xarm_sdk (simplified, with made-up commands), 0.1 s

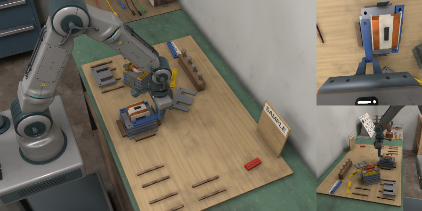R 485 -42 82, 1 1 -100, 1 100 1, 18. Base. Camera 143 -849 1138, 25 61 -76, 92 -39 -1
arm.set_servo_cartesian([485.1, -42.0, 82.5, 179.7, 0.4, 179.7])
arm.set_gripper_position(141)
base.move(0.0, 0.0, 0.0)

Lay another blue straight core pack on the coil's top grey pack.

arm.set_servo_cartesian([469.0, -41.6, 82.4, 179.7, 0.4, 179.7])
arm.set_gripper_position(0)
